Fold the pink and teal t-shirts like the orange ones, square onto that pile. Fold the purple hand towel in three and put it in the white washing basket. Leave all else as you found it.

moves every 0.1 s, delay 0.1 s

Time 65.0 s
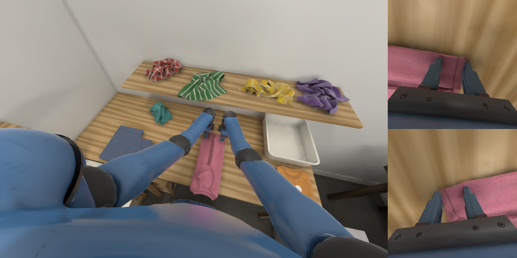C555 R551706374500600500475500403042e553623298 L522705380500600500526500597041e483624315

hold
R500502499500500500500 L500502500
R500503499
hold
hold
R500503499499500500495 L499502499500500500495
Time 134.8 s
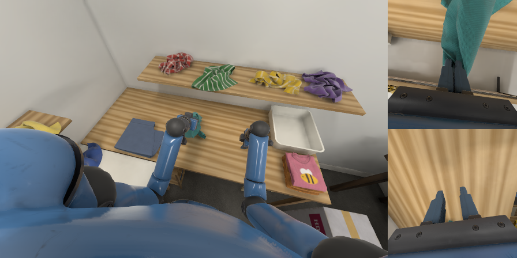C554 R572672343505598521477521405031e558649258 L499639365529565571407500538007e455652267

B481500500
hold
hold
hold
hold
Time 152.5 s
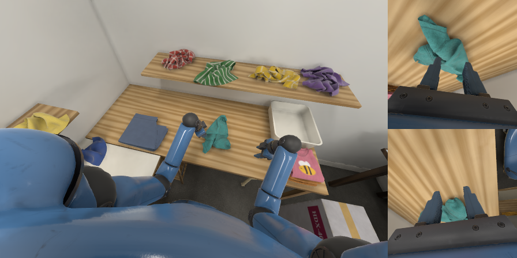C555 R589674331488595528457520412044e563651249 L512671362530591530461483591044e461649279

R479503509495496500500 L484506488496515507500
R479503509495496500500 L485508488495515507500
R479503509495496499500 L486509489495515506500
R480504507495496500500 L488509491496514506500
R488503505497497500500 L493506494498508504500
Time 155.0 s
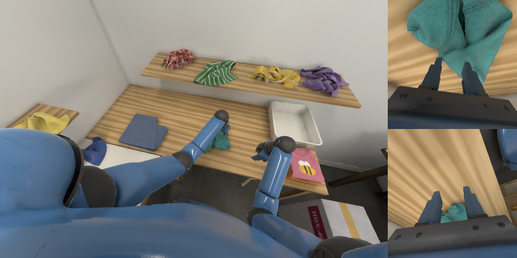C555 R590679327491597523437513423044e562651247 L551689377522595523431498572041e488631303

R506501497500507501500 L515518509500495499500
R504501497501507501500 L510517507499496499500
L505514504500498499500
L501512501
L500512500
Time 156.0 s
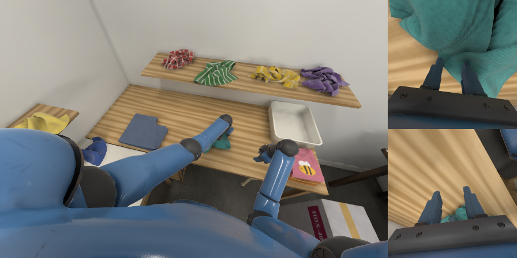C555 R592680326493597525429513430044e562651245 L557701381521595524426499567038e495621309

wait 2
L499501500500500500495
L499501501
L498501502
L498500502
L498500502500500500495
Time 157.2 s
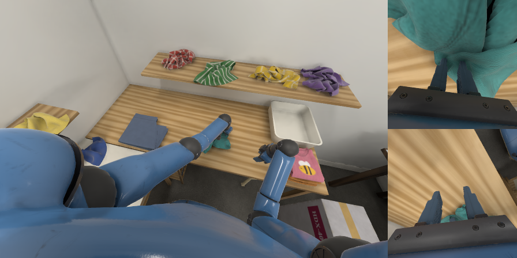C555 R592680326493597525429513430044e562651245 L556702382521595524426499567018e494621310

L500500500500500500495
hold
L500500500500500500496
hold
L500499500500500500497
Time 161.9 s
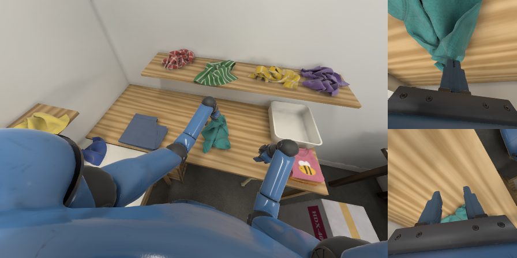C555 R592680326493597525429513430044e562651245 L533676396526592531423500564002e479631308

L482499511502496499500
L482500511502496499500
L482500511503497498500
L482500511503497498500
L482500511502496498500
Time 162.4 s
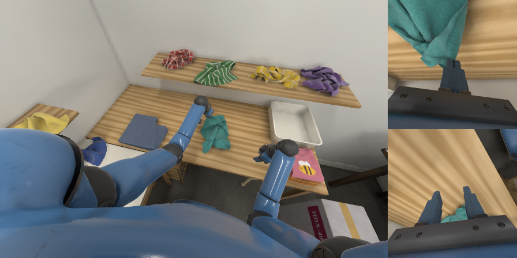C555 R592680326492597525429513430044e562651245 L523676402526589537419500559002e474632309

L482501511501496499500
L483502510501496500500
L483505510501496500500
L482508510501497500500
L482509511501497499500
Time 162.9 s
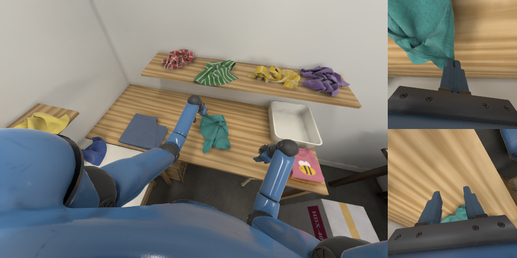C555 R592680326493597525429513430044e562651245 L514678408525588540415500553002e470633310

L483511510501496499500
L483513510501496500500
L483514509501496500500
L483515509501496500500
L484515508501497500500
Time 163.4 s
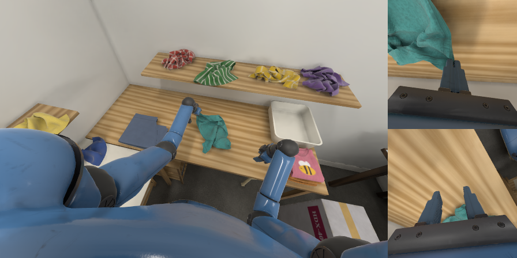C555 R592680326493597525429513430044e562651245 L503686414522587544411500546002e466632312

L490509505501498500500
hold
hold
hold
hold
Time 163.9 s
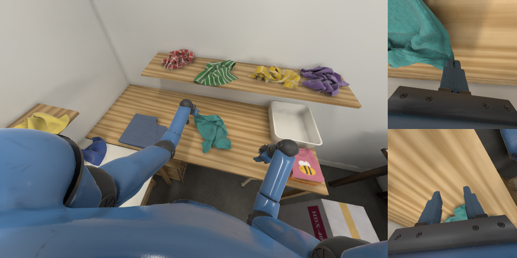C555 R592680326493597525429513430044e562651245 L501689416522587545410499544002e465632313

hold
hold
R490493516500505501507
R480487532500509502514
R477485537501509503500
R477487535501509503520
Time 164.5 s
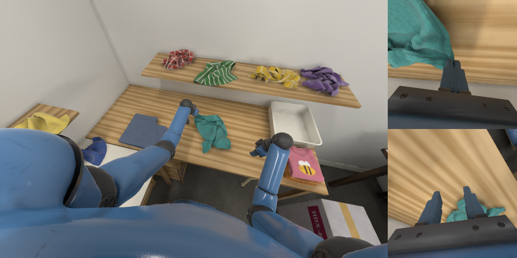C555 R587676335493596526423511437049e562650250 L501689416522587545410499544002e465632313

R476489534501510503500
R476491533501510503507 L500499500500500499500
R477493531501510503500
R477496530501509503505
R476498530501508503500
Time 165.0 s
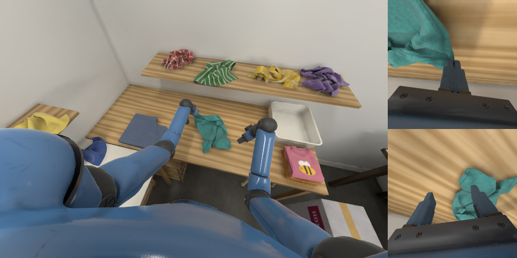C555 R573672355493595529412507454076e561645266 L501689416522587545410500544002e465632313

R476499529501508503505
R477501528501508503500
R477502527501507503505
R476503526501507502500
R476504525501508502505
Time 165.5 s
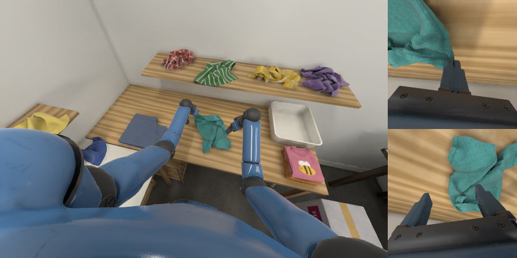C555 R561672369492595531406503466086e559641274 L501689416522587545410500544002e465632313

R476506524501508503500
R478507521501507503500
R487504512
R496501504
R500499500501500500500
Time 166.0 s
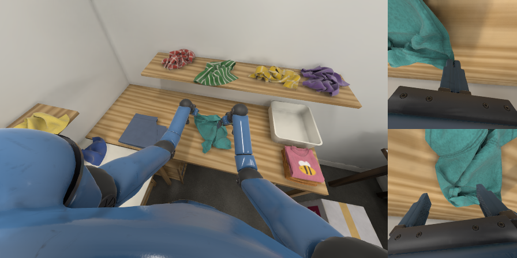C555 R551675380492594532403500477091e555636282 L501689416522587545410500544002e466632313

hold
hold
R498507511502505500495
R495514522504510500500
R494515524504511500500
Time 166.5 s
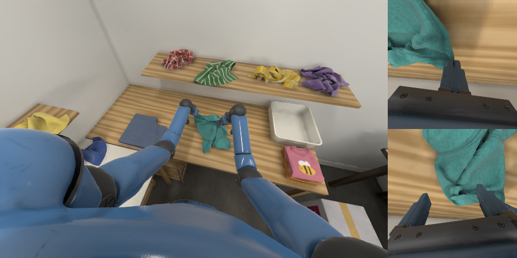C555 R550678385495593536401501484091e553635284 L501689416522587545410500544002e465632313

R495515522505511500500
R496515520505511501500
R497515517505511501495
R498513515505511500500
R499514513505511500495
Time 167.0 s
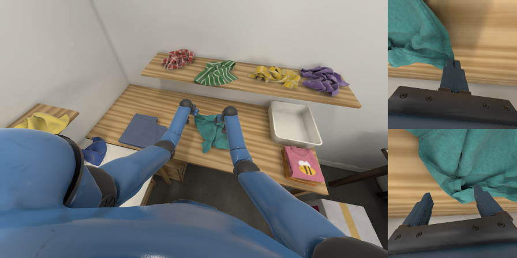C555 R548687395503590544400500505081e550631289 L501689416522587545410500544002e465632313

R499514512504508500500
R500514509503504500495
R501514508502503500500
R501513507502503500495
R500513505501503500500
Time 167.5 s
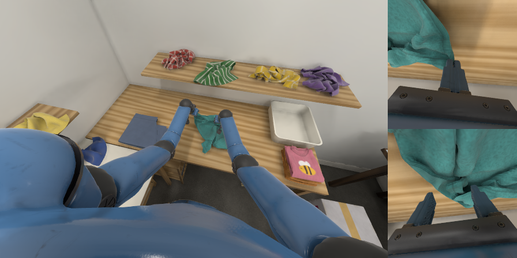C555 R548695401507587548401500516066e549626294 L501689416522587545410500544002e465632313

R500512504501503499495
R500507502
R500502500501500500495
hold
R501500499500500500495
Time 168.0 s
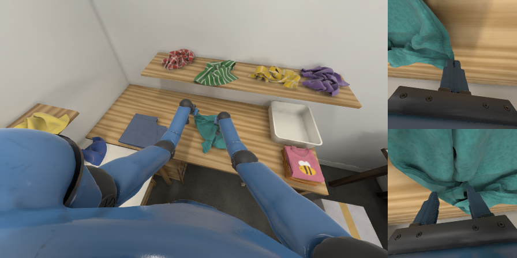C555 R548698402509587549402500518056e549624296 L501689416522587545410500544002e466632313

hold
R500499500500500500495
hold
R500500500500500500497
R500500500500500500495
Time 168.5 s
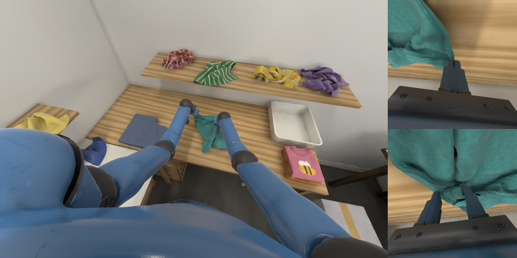C555 R548698402509587549402500518043e549624296 L501689416522587545410500544002e465632313

R500499500500500500495
R499500500500500500495
hold
hold
R500499500500500500495
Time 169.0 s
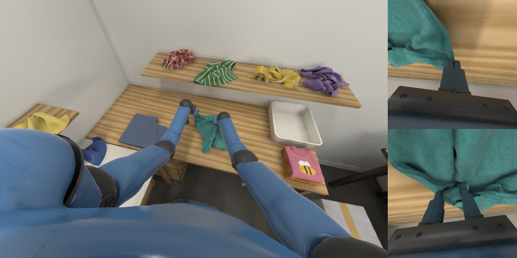C555 R548698402509587549402500518036e548624297 L501689416522587545410500544002e465632313

hold
R500499500500500500497
hold
R499500500500500500495
hold
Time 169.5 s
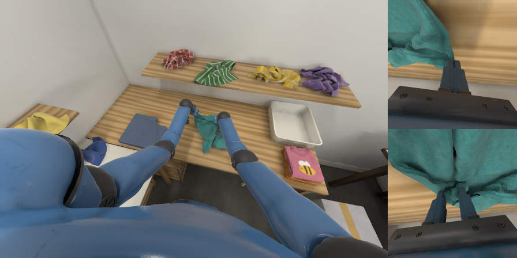C555 R548698402509587549402500518023e548624297 L501689416522587545410500544002e465632313

R499500500500500500496
hold
hold
R500500499500500500495
hold
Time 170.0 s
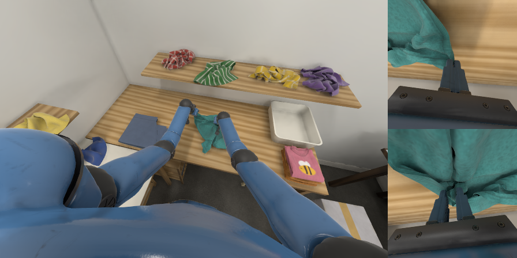C555 R548698402509587549402500518014e548623297 L501689416522587545410500544002e465632313

R500500500500500500496
hold
R500499500
hold
hold
R500500499500500500497
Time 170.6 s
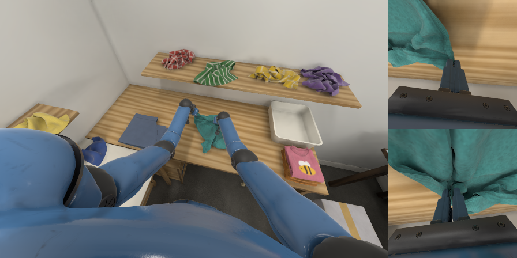C555 R548698402509587549402500518010e548623297 L501689416522587545410500544002e465632313

hold
R499500500500500500497
hold
R500499500
R500499500500500500505
hold
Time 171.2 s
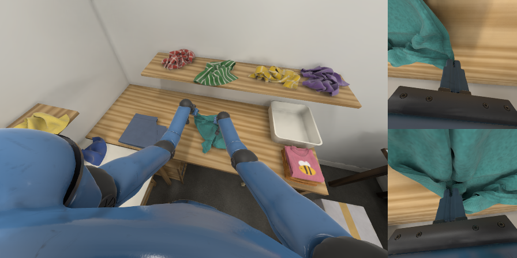C555 R548699402509587549402500518004e548623297 L501689416522587545410500544002e465632313

hold
hold
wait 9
R504492497501500500500 L503496497
R507484495 L505493494501500500500
R508481493502500500500 L506491492
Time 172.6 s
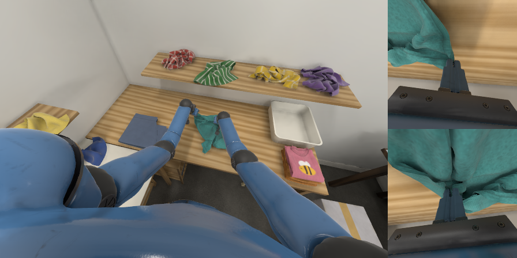C555 R549696401509586550402500518004e549627293 L502688415522586545410500544002e466633311

R508480493 L506490492501500499500
R508481492501500499500 L506490492502500499500
R508482493502500499500 L506490492
R508483493 L506489492501500499500
R509483491502500500500 L505488491502500499500
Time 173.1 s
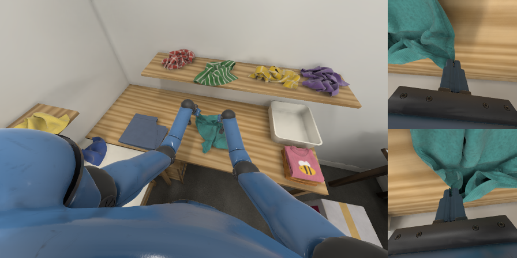C555 R553686397510585552402500518004e551634286 L505682411523585547410500544002e466636307

R509482490502499500500 L505488490502500499500
R508482490502499500500 L505488490502500499500
R508482490502499499500 L505486490502500499500
R509483489503500499500 L505486488502500499500
R509484488503500500500 L505486488502500499500
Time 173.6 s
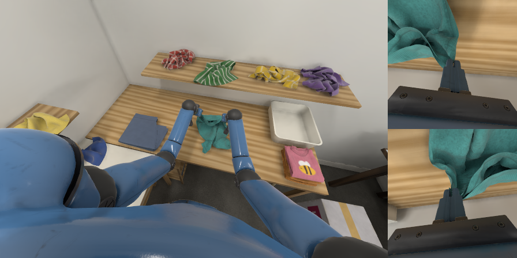C555 R557677392509583556401500517004e553638280 L507676406525583550410500544002e466639302

R508484487502499500500 L505486488502500499500
R508483486502499499500 L505485487502500499500
R508483485502499499500 L504484487502500499500
R509483485502499500500 L504484486502500499500
R508485486502500500500 L504484487502500499500
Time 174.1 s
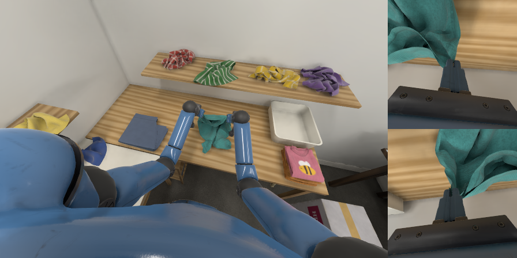C555 R562668385509580560401500515004e555642273 L510668399526580553410500544002e465643296

R505492491 L502491492
R502497498 L501497498
L500500500
hold
hold
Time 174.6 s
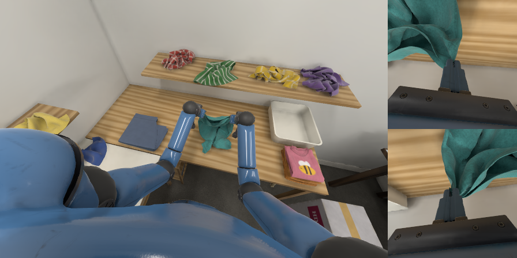C555 R564664381509579561401500515004e555644270 L511664395527579555410500544002e465644294

hold
hold
hold
hold
hold
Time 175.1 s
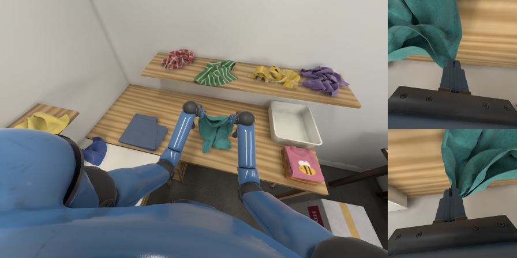C555 R564664381509579561401500515004e555644270 L511664395527579555410500544002e465644294

hold
hold
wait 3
R499491494501495494500 L499491495504503504500
R499481489502491489500 L497481490507507508500
R499478487502490488500 L496477487508508510500
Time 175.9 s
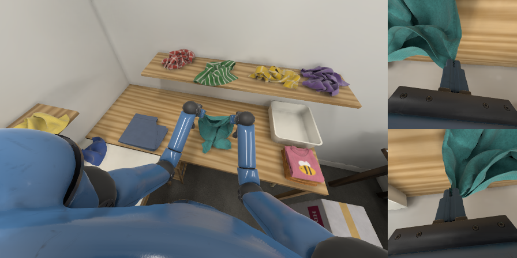C555 R564661379511578562401506510004e555645267 L511661393526578557412494547002e465645291

R499477487502490488500 L496476487508508510500
R500477488501490487500 L497477489508508509500
R500477489501490487500 L497477490508508509500
R500476490502490488500 L497476490508508510500
R499475489502490488500 L497475489508507510500
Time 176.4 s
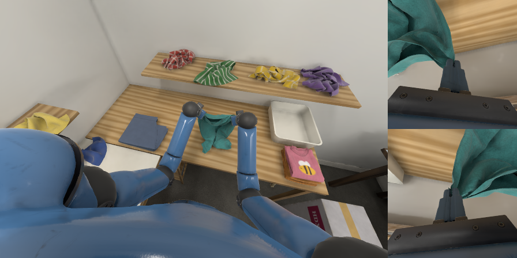C555 R564650374516573567404527494004e554646265 L509649388522573564422473557002e465646288

R499474489502490487500 L496474489508507509500
R500474489502490487500 L496474489508508509500
R500473489502490488500 L497473490508508509500
R499473490502490488500 L497473491508508510500
R499472491502491488500 L497472492508508510500
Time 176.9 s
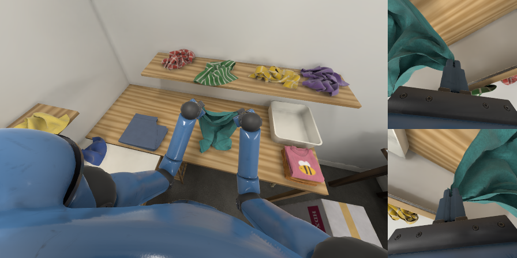C555 R564635368519566573416549477004e553647263 L507635382520566572438452562002e465647286

R500472491502492488500 L497472491508507509500
R500471490502492488500 L497471491508507509500
R499470490502493488500 L497470491508508510500
R499469491503493488500 L497469491508508510500
R500468491503492487500 L497468492508507510500
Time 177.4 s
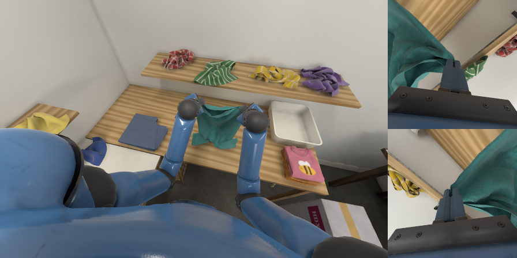C555 R563619362521559578434568467004e552646265 L505619377519558579458432560002e467646287

R500467491503492487500 L497467492508507510500
R500467491502493488500 L497467492508508509500
R500467492502493488500 L497467492508508509500
R499468493502493489500 L497469493507507509500
R499480495502496493500 L498480496505504506500
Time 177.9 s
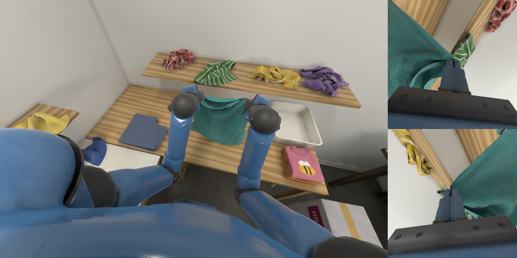C555 R563600357522549584460583463004e551642273 L503599372522548585482417552002e472642293

hold
hold
hold
hold
hold
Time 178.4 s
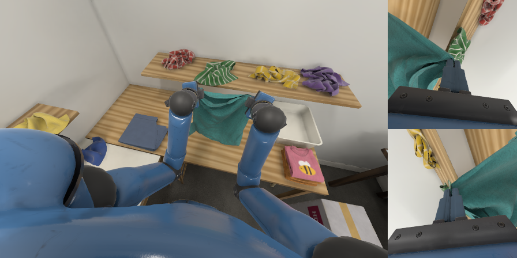C555 R563596356522547586464585463004e551642273 L503596372522547586487415550002e473642294

hold
hold
hold
hold
B498500500
